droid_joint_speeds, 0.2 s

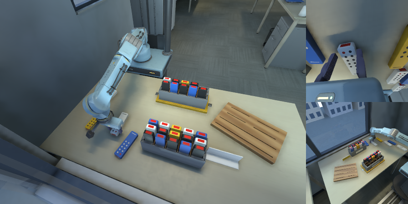R joints -23 69 -38 50 -119 -84 17, 744 116 29, 0 0 -100, 2 -100 0, 51. Torso joints 467. Base. Camera 999 465 624, -61 -26 -75, -33 94 -5

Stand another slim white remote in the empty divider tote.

[-0.01, 0.06, 0.00, 0.00, 0.01, 0.07, -0.03, 0.30, 0.000, 0.000, 0.000, 0.00]
